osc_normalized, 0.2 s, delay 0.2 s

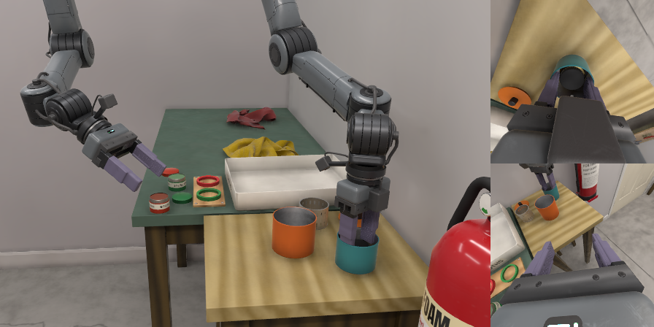R 356 6 156, 39 74 -54, 88 -47 0, 74. L 461 405 55, 0 0 -100, 50 -87 0, 49. Base. Camera 1159 114 464, -94 10 -34, 10 99 1

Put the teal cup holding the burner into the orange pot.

[0.000, 0.000, 0.000, 0.000, 0.000, 0.000, -0.57, -0.025, -0.037, 0.164, 0.000, 0.000, 0.000, -0.11, 0.000, 0.000, 0.000]
